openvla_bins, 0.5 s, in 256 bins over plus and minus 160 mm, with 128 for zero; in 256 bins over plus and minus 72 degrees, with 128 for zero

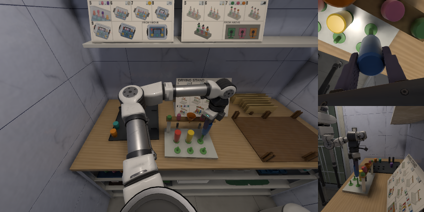R 260 101 580, 0 76 65, 78 -40 47, 36. Base. Camera 635, 0 -76 -65

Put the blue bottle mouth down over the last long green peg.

128 138 138 128 128 128 65 128 128 128
